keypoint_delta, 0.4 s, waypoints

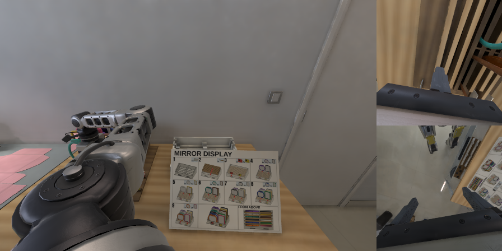R 295 160 -20, 0 100 0, -57 0 82, 110. L -431 406 477, 0 100 0, -1 0 100, 0. Base. Head 55 25. Camera 564, 0 42 91, 100 0 0

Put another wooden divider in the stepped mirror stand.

R500500500 L503496500500501528501501472 B500500500
